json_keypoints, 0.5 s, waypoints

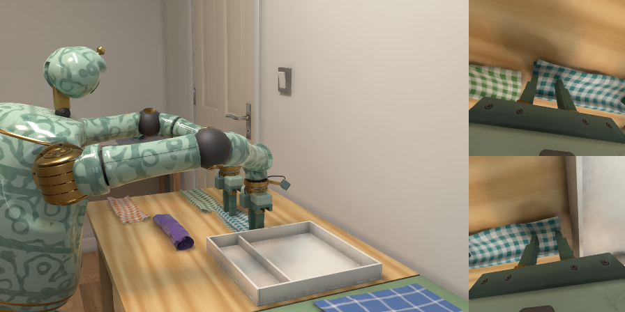R 635 -98 14, 0 0 -100, 1 -100 0, 34. L 637 102 15, -1 0 -100, 1 -100 0, 35. Base. Camera 63 -1299 521, 38 90 -21, 92 -39 -1
{"right": {"points": [635.7, -97.7, 134.4, 635.1, -70.8, 14.4, 635.4, -124.5, 14.4]}, "left": {"points": [638.0, 101.9, 134.7, 636.9, 74.4, 14.7, 636.5, 129.2, 14.7]}, "base": [0.0, 0.0, 0.000]}

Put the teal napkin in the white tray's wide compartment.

{"right": {"points": [636.3, -96.4, 130.5, 635.1, -72.0, 10.4, 635.4, -121.7, 10.6]}, "left": {"points": [636.6, 100.1, 130.5, 636.3, 76.2, 10.4, 636.0, 125.1, 10.6]}}
